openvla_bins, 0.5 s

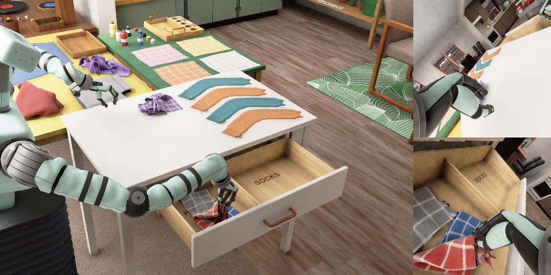R 61 232 1574, -23 87 44, 85 -4 52, 0, tips 14 32 105, 23 41 105, 3 39 105. L -393 -139 1823, 23 77 60, -92 37 -11, 23, tips 13 -22 105, 18 -57 105, 3 -57 105. Base. Camera 1853, 2 -84 -55

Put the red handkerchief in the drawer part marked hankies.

137 138 144 132 136 123 0 128 128 128 128 128 128 128 128 128 128 128 128 128 128 128 71 128 128 128 128 128 128 128 128 128 128 128 128
